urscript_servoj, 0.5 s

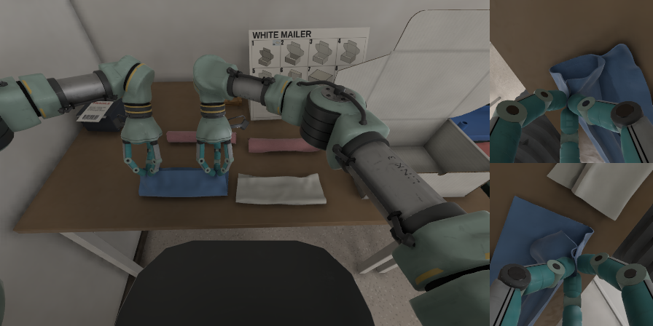R joints 85 -6 -90 55 150 -124 -75, 468 79 68, -42 0 -91, -91 0 42, 5, tips 0 -5 145, 10 8 147, -11 7 147. L joints 91 39 -101 83 -117 125 1, 468 270 67, -42 6 -91, 91 3 -42, 4, tips 0 5 145, 11 -8 147, -10 -8 147. Torso joints 304. Base. Head 0 50. Camera 104 2 534, 64 0 -77, 0 -100 0
servoj([1.4877, -0.1032, -1.5690, 0.9524, 2.6265, -2.1617, -1.3096]) # right
rq_move(246) # right
set_thumb([0.000, -0.005, 0.145]) # right
set_index([0.010, 0.008, 0.147]) # right
set_middle([-0.011, 0.007, 0.147]) # right
servoj([1.5965, 0.6773, -1.7618, 1.4495, -2.0446, 2.1842, 0.0213]) # left
rq_move(247) # left
set_thumb([0.000, 0.005, 0.145]) # left
set_index([0.011, -0.008, 0.147]) # left
set_middle([-0.010, -0.008, 0.147]) # left
set_torso([0.304])
set_base([0.000, 0.000, 0.0000])
set_head([0.0007, 0.8728])

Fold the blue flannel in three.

servoj([1.4794, -0.1166, -1.5658, 0.9064, 2.6156, -2.1728, -1.3356]) # right
rq_move(255) # right
set_thumb([0.000, -0.002, 0.143]) # right
set_index([0.010, 0.006, 0.147]) # right
set_middle([-0.011, 0.005, 0.147]) # right
servoj([1.5919, 0.6631, -1.7676, 1.4166, -2.0461, 2.1769, 0.0055]) # left
rq_move(255) # left
set_thumb([0.000, 0.001, 0.142]) # left
set_index([0.010, -0.005, 0.147]) # left
set_middle([-0.010, -0.006, 0.147]) # left
set_base([0.000, 0.000, -0.0001])
